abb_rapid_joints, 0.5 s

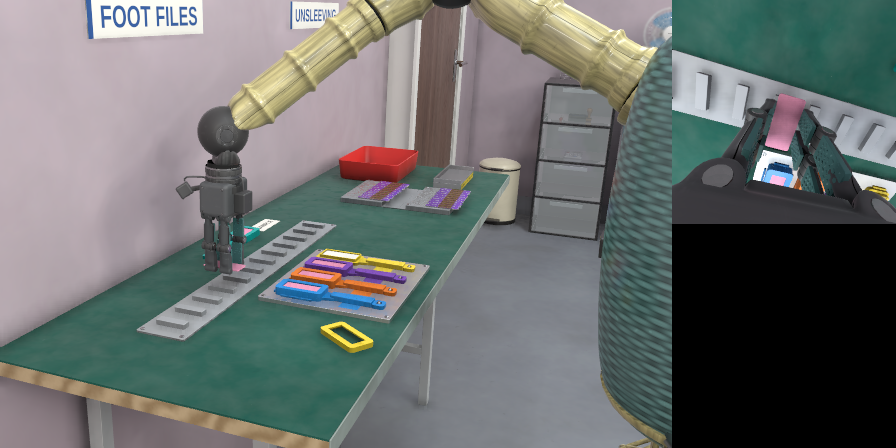R joints 121 8 35 84 -44 -52 38, 836 -13 60, 1 1 -100, 11 -99 -1, 30. Torso joints 535. Camera 107 985 503, 43 -85 -29, -89 -46 3
MoveAbsJ [120.7,8.1,35.3,84.1,-44.2,-52.3,37.7], vmax, fine, tool0;
g_MoveTo 30.1;
Set_torso [535.0];

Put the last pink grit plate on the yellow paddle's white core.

MoveAbsJ [126.8,17.4,31.5,95.0,-47.8,-49.9,36.4], vmax, fine, tool0;
g_MoveTo 26.6;
